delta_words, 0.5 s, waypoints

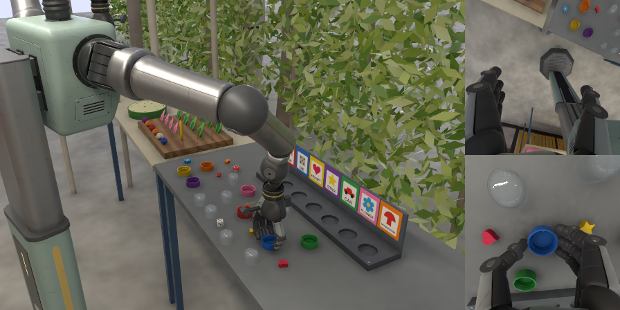R 96 755 1024, -3 100 3, -43 -4 90, 48, tips 0 -33 145, 23 29 147, 0 32 147, -23 29 147. L -445 320 1508, 0 100 -1, 69 -1 -73, 126, tips 0 76 145, 23 -74 147, 0 -74 147, -23 -74 147. Base. Camera 780, -1 43 90, 100 2 0

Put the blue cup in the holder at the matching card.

R right 1 up 17 away 3 tipaway 1 close 17t500509499i500496499m500492499r500496499 L down 1 near 1 tipaway 1 B500500500
